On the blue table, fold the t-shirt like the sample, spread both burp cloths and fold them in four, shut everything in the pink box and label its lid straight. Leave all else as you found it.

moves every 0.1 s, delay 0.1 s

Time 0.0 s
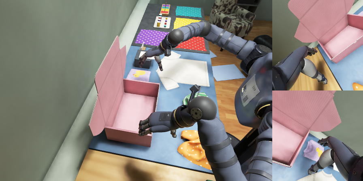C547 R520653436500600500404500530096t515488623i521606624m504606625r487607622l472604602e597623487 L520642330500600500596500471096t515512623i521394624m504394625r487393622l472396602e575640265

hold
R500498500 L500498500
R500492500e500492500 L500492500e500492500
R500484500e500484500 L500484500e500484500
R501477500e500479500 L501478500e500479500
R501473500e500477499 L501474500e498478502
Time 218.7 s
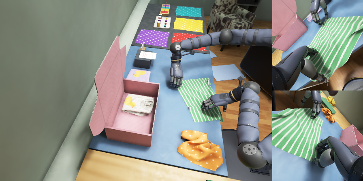C547 R564693445500600500507500400032t515524624i521571625m504570625r488571621l472573609e634635486 L608693395503600499596497473096t515509624i521397625m504398625r488397621l472398604e604654313

hold
R500501501
R500503501
R500504500
R500503499 Lm500499500
R500504500
hold
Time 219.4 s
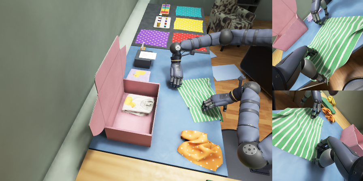C547 R564694445500600500507500400032t515523624i521570625m504570625r488571621l472573609e634636486 L608693395503600499596497473096t515509624i521397625m504397626r488397621l472398604e604654313

hold
Rt499503500i500497500m500496500r500496500l500496500
R500504499t500504500i500496500m500495500r500495500l500495500
R500504498i500496500r500495500l500495500
R500503497t500504500i500496500m500495500r500495500l501494500
R501503497t500504500i500496500m500495500r500495500l501494500
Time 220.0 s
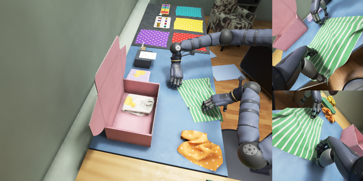C547 R564694444500600500507500400025t515526624i521567625m504565625r488565621l472568609e634636485 L608693395503600499596497473096t515509624i521397625m504397625r488397621l472398604e604654313

R501504497t500504500i500496500m500495500r500495500l500494500
R500504498t500504500i500496500m500495500r500495500l500494500
R500504497t500505500i500496500m500495500r500495500l500494500
R501504497t500505500i500495500m500495500r500495500l500494500
R501504497t500505500i500495500m500495500r500495500l500494500 Lm501499500
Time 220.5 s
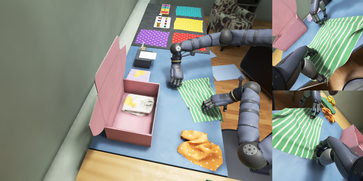C547 R564693443500600500507500400014t515530624i521561625m504557625r488557622l472558610e634636485 L608693395503600499596497473096t515509624i521397625m504397625r488397621l472398604e604654313

R501504498t500506500i500495500m500495500r500495500l500494500
R501504498t500506500i500495500m500495500r500495500l500494500
R500504498t500506500i500495500m500495500r500495500
Rt501507500i500494500m500495500r500495500
Rt501508499i500494499
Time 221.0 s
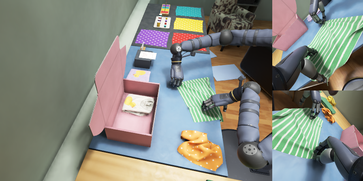C547 R564693442500600500507500400001t514535625i521554626m504550626r488549622l472549610e634636485 L608693395503600499596497473096t515509624i521397625m504396625r488397621l472398604e604654313

Rt501503499i500493498
R501505500t502519493i499489496m500494497
Rt504533485i498483492m501491494
Rt506543477i497478489m501488493 Lm500501500
R500504500
Ri500477489
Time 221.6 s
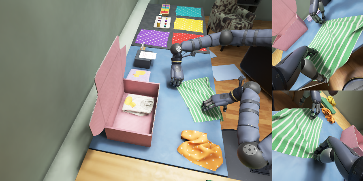C547 R564693442500600500507500400000t514538625i520552626m505548626r488547622l472549610e634636485 L608693395503600499596497473096t515509624i521397625m504396625r488397621l472398604e604654313

Lm499500501
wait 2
L499493500t500495501i500504500m500503500r500504500l500503502
L499485500t500485501i500513500m500511500r500512500l500510505
L499482500i500512500m500511500r500512500
L499484500t500489500i500511500m500511500r500512500l500509503
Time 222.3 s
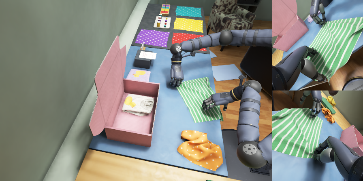C547 R564693441500600500507500400000t514538625i521552626m506548626r488547622l472549610e633636485 L608690395503600499596497473086t515503625i521403626m504401626r488402622l472402606e604653313

L499487500500502500500t500490500i500512500m500512500r500512500l500511502
L499491500500505500500t500488500i500512500m500512500r500512500l500514501
L497494498500508500500t500489500i500511500m500512500r500512500l500512500
L494494496501510500500t500491500i500510500m500512500r500511500l500509500
L491494495501511500500t500493500i500505500m500506500r500505500l500504500
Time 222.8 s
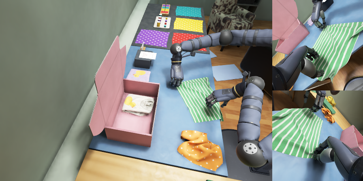C547 R564693442500600500507500400000t514538625i521552626m506548626r488547622l472549610e633636485 L608684394503600499594497466047t515484625i521423626m504420626r488422622l473422610e602650312

L489495494501511500500t500497500i500504500m500506500r500504500l500502500e498486478
L488496492500511500500t500500499m500502500e499486477
L487497491500511501500t501493498i500505499m500504499e500486475
L485497491501512501500t500498500i500501500m500501500e503487474
L484497491501512500500i500499500
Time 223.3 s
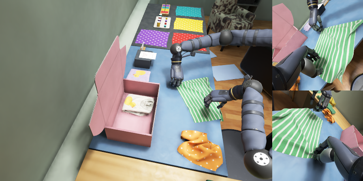C547 R564693441500600500507500400000t514538625i521552626m506548626r488547622l472549610e633636485 L602681391502600499585498448032t515477624i521431625m504429625r488429622l473427609e601643300

L485497491501511500500
L485498491501511500500
L485498492501511500500
L486499493500511501500
L487500495500511501500
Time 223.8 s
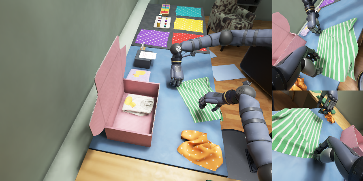C547 R564693442500600500507500400000t514538625i521552626m506548626r488547622l472549610e633636485 L594679386501600500572499430032t515476625i521430625m504430626r488429622l473427609e604637288

L488500496501511500500
L489500497501511500500
L490501497500512500500
L491503497500512500500
L491503498500511500500
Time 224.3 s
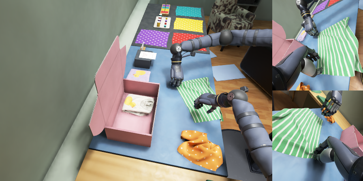C547 R564693441500600500507500400000t514538625i521552626m506548626r488547622l472549610e633636485 L588679384500600500555500416032t515476625i521430625m504430626r488429622l473427609e606633283

L491504498500511500500
L490504498500511500500
L491505498500511500500
L491505499500511500500
L491506499500511499500
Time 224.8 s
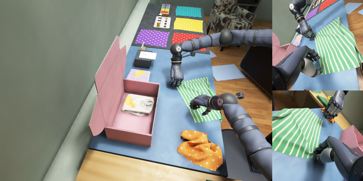C547 R564693442500600500507500400000t514538625i521552626m506548626r488547622l472549610e633636485 L583682383500600500536500407032t515476625i521430625m504430626r488429622l473427609e606630281

L492507499500511499500
L492508499500512500500e497497503
L492508500501512500500
L492508501501511500500
L494508501500510500500
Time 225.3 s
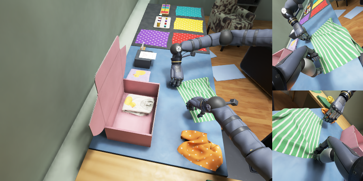C547 R564693442500600500507500400000t514538625i521552626m506548626r488547622l472549610e633636485 L579685382501600500515500401032t515476625i521430625m504430626r488429622l473427609e604630283

L496505500500507500500
hold
hold
hold
L501504498
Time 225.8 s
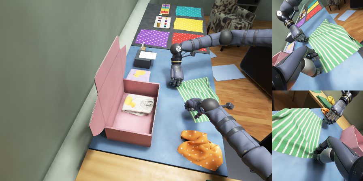C547 R564693442500600500507500400000t514538625i521552626m506548626r488547622l472549610e633636485 L577687382501600501504500400032t515476625i521430625m504430626r488429622l473427609e604631285

L501508496499499501500
L501509496
L501509498
L500509499
L499509500
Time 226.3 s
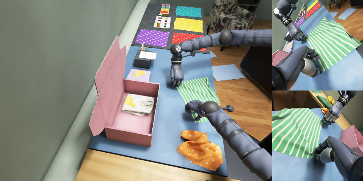C547 R564693442500600500507500400000t514538625i521552626m506548626r488547622l472549610e633636485 L578691381500600500505500400032t515476625i521430625m504430626r488429622l473427609e605632284

L500506500
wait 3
L499501500
L499502500
L500504500
L500504500
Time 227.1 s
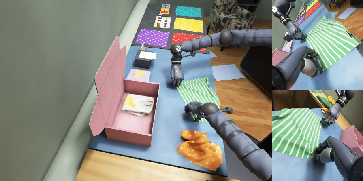C547 R564693442500600500507500400000t514538625i521552626m506548626r488547622l472549610e633636485 L578693381500600500505500400032t515476625i521430625m504430625r488429622l473427609e605633284

Lm500499500
L499504500
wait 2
Lt500495499i500503500m500503500r500504500l500504500
L499504501t500495500i500504500m500504500r500505500
Lt500495500m500504500r500505500l500505500
L500504501t500496500i500504500m500504500r500505500l500505500
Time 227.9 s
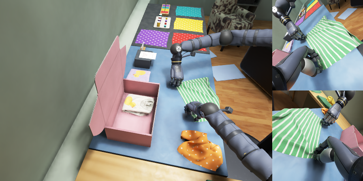C547 R564693442500600500507500400000t514538625i521552626m506548626r488547622l472549610e633636485 L578693381500600500505500400025t515473624i521433625m504433625r488434622l472430609e605633284

L500504502t500496500i500504500m500504500r500505500l500505500
L500504502t500496500i500504500m500504500r500505500l500506500
L499504502t500496500i500504500m500504500r500505500l500506500
L499504502t500495500i500504500m500504500r500505500l500506500
L499504502t500495500i500504500m500504500r500505500l500506500
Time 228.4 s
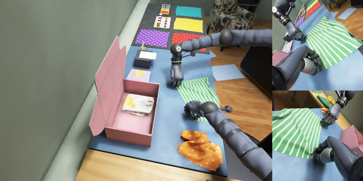C547 R564693442500600500507500400000t514538625i521552626m506548626r488547622l472549610e633636485 L577693383500600500505500400014t515468625i521438625m504439625r488441622l472439610e604634285

L500504502t500495500i500504500m500504500r500505500l500506500
L500504502t500494499i500504500m500504500r500505500l500506500
L500504502t500494499i500504500m500504500r500505500l500506500
L499504502t501494499i500504500m500504500r500505500l500505500
Lt500496500i500504500m500504500r500505500
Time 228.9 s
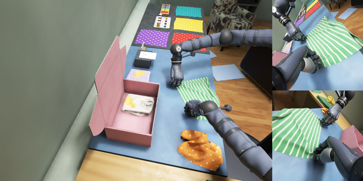C547 R564693442500600500507500400000t514538625i521552626m506548626r488547622l472549610e633636485 L577693384500600500505500400002t515462624i521445625m504446625r488449622l472449610e604634286

Lt500495500i500504500m500505500
Lt500499500i500505500m500505500
Lt500500499i500503500m500505500
L500504499t501482494i499508497m500504498
Lt503467486i498515492m501507495
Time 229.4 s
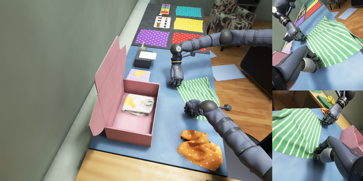C547 R564693442500600500507500400000t514538625i521552626m506548626r488547622l472549610e633636485 L577693384500600500505500400000t515463625i521449626m504451626r488453622l472451610e604634287

Lt506457477i498520489m501509493
Lt507458477i500523488m501509495
hold
Lt508464479m502506497
hold
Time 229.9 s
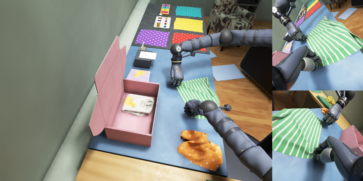C547 R564693441500600500507500400000t514538625i521552626m506548626r488547622l472549610e633636485 L577693384499600500505500400000t513454623i521445627m503454623r488453622l472451610e604634286

R501503501 L501504500
R503493501500501499500 L502493499499501499500
R505480500501504499500 L502480498499502499500
R506470500500506500500 L502470498500502500500
R509467500500506500500 L503468498500502500500
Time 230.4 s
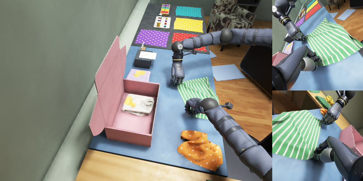C547 R565688442501600501503501400000t514539625i521552626m506548626r488547622l472549610e635635487 L577688383500600499504499400000t514454623i522445627m506453624r488453622l472451610e603632286

R511469499500505500500 L504470497
R511472499500504500500 L504472497500502500500
R513473499500504499500e511488514 L504473496
R516473498500504499500e512486515 L506473495
R519473497500504500500 L507473495500501500500
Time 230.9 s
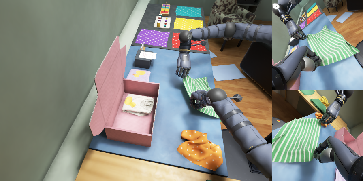C547 R572672441501600501494501400000t514539625i521552626m506548626r488547622l472549610e640629495 L580672382500600500501500400000t514454623i522445627m506453624r488453622l472451610e603626283

R521474497500504500500 L508474495500502499500e500486496
R522475497499504500500 L508475495
R521475497499503500500 L509476495500502500500
R522476496500503499500 L510476495
R522477495500504499500 L510476495
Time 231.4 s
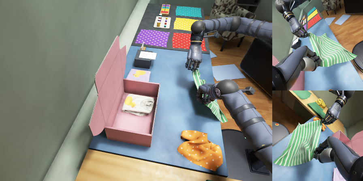C547 R583658439500600500487500401000t514539625i521552626m506548626r488547622l472549610e648623503 L584658379500600500498500400000t514454623i522445627m506453624r488453622l472451610e604619280

R522476495500504500500 L510476495500501499500
R522475496500504500500 L510476495500502500500
R522475495500504499500 L512475496499502500500
R522474494500504499500 L513474496
R523475495500505500500 L513475496500501500500e502487495
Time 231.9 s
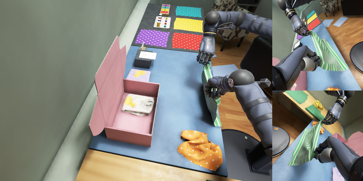C547 R595644437501600501479501402000t514539625i521552626m506548626r488547622l472549610e655618508 L590644376500600499496499400000t514454623i522445627m506453624r488453622l472451610e605614278

R524478494500505500500e512488507 L514477495e504488495
R525481494499504500500e514487507 L516481495500501499500e502489495
R525485494499504500500 L517486495
R526491493500504499500 L519491494500501500500
R528494492t506540478 L521494493
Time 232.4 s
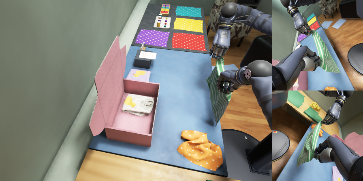C547 R608634434500600500471500404000t514539625i521552626m506548626r488547622l472549610e662612512 L599634374500600500494500400000t514454623i522445627m506453624r488453622l472451610e606607275

R529496492500501500500 L524496493
R531497492500502500500 L527496492
R532497492 L530497492
R532498492500501500500 L531499492
R522499494 L521500494
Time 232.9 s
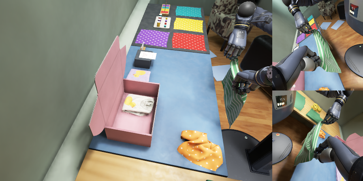C547 R625632429500600501468501405000t514540625i521552626m506548626r488547622l472549610e670610515 L613632370500600500494500400000t514454623i522444627m506453624r488453622l472451610e610606270

hold
L500500500
hold
hold
R501500500
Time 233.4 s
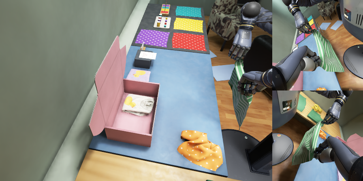C547 R629632428500600501468501405000t514540625i521552626m506548626r488547622l472549610e673609515 L617632369500600500494500400000t514454623i522444627m506453624r488453622l472451610e612606269

R501500500
R501500500 L501500500
hold
hold
hold
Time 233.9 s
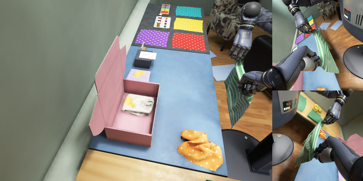C547 R629632428500600501468501405000t514540625i521552626m506548626r488547622l472549610e673609515 L617632369500600500494500400000t514454623i522444627m506453624r488453622l472451610e612606269

hold
hold
hold
hold
hold
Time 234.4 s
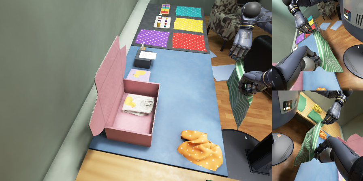C547 R629632428500600501468501405000t514540625i521552626m506548626r488547622l472549610e673609515 L617632369500600500494500400000t514454623i522444627m506453624r488453622l472451610e612606269

hold
hold
hold
hold
hold
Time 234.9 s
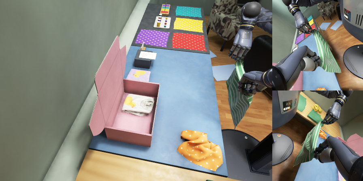C547 R629632428500600501468501405000t514540625i521552626m506548626r488547622l472549610e673609515 L617632369500600500494500400000t514454623i522444627m506453624r488453622l472451610e612606269

hold
hold
hold
hold
hold
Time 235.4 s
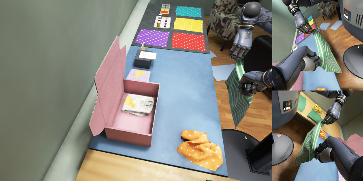C547 R629632428500600501468501405000t514540625i521552626m506548626r488547622l472549610e673609515 L617632369500600500494500400000t514454623i522444627m506453624r488453622l472451610e612606269

hold
hold
hold
hold
hold
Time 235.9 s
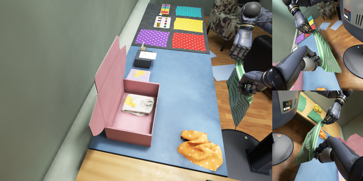C547 R629632428500600501468501405000t514540625i521552626m506548626r488547622l472549610e673609515 L617632369500600500494500400000t514454623i522444627m506453624r488453622l472451610e612606269

hold
hold
hold
hold
hold
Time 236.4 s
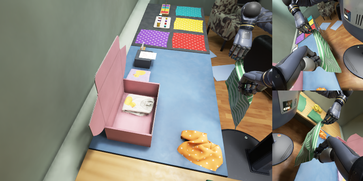C547 R629632428500600501468501405000t514540625i521552626m506548626r488547622l472549610e673609515 L617632369500600500494500400000t514454623i522444627m506453624r488453622l472451610e612606269

hold
R501514502499501500500 L500514499
R502529503 L501528498
R503534503 L501532498
R502532502 L500531498i497526488e507510493
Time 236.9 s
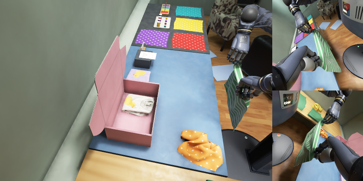C547 R630640429501600500467500406000t514540625i521552626m506548626r488547622l472549610e676611516 L617640368500600500494500400000t514454623i522444627m506453624r488453622l472451610e613608267

R500531501500501501500 L499531498
R498530501 L498530498
R493529502500500500500e502506500 L493529500500501500500
R486528503500499500500e496507499 L486528502
R480527504 L480527504
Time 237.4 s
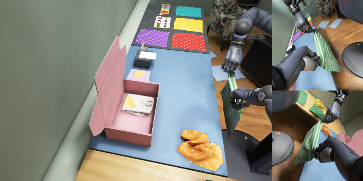C547 R628656430500600500467500406000t514540625i521552626m506548626r488547622l472549610e681616517 L615656368500600500493500400000t515453623i523444627m506453624r488453622l472451610e615615265

R478526505 L478526505500501500500
R477523505 L477524505
R477520505500499500500 L477521505
R476518505 L476518505
R474518506 L474517505
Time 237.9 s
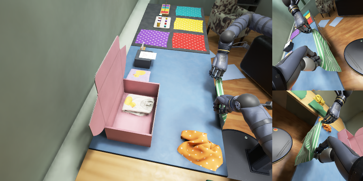C547 R615669433501600500468500405000t514540625i521552626m506548626r488547622l472549610e675622515 L603669370501600499492499400000t515453623i523444627m506453624r488453622l472451610e613622269

R473517506500499501500 L473517506500501500500
R472515506 L472516506
R471514506 L471514506
R470514506e481505492 L470513506
R470513506 L470513506501501501500e491505514
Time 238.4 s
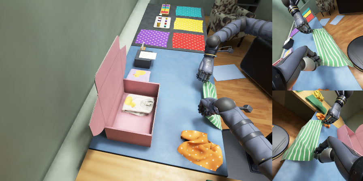C547 R600678436500600499469500405000t514540625i521552626m506548626r488547622l472549610e666628511 L588678374501600499491499400000t515453623i523444627m506453624r488453622l472451610e609626275

R470511507 L471512506e491503514
R471511506500499500500 L471511506
R471511506 L470511506
R470510506 L470510506500501500500
R470509507501499501500 L470509506
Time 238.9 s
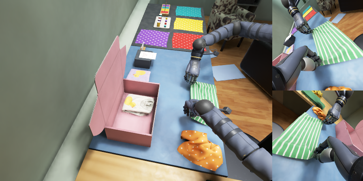C547 R584685439501600499470500405000t514540625i521552626m506548626r488547622l472549610e656631505 L571685377501600500490500401000t515453623i523444627m506453624r488453622l472451610e604629283

R470509507 L470509506
R470509506 L470509507
R470508506 L470509506
R469508507 L470509506
R469509507 L469509506
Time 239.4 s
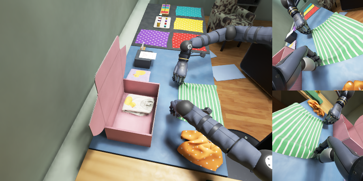C547 R567690443500600500471500404000t514540625i521552626m506548626r488547622l472549610e645634497 L555690380501600500489500401000t515453623i523444627m506453624r488453622l472451610e599633295

R472508506 L472508506e491499527
R483504503 L483505504
R495501501
hold
hold
